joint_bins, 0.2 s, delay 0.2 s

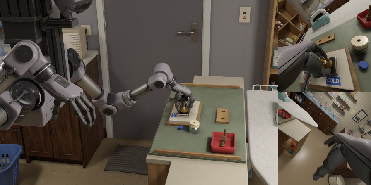R joints 50 96 120 -79 98 -150, 305 -370 416, 0 0 -100, 100 0 0, 96, tips 15 -12 123, 26 105 124, 5 106 125, -16 106 122, -40 102 103. L joints 19 28 108 13 -93 28, 534 443 76, 0 0 -100, -91 -41 0, 37, tips 15 -21 124, 23 -73 125, 5 -73 125, -11 -40 66, -27 -38 60. Torso joints 674. Base. Camera 728 -1313 927, -21 89 -40, 98 21 -4

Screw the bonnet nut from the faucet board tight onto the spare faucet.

128 128 128 128 128 128 255 128 128 128 128 128 128 128 128 128 128 128 128 128 128 128 128 128 128 128 128 128 42 130 112 122 127 135 126 128 135 125 128 127 127 128 128 127 128 128 128 128
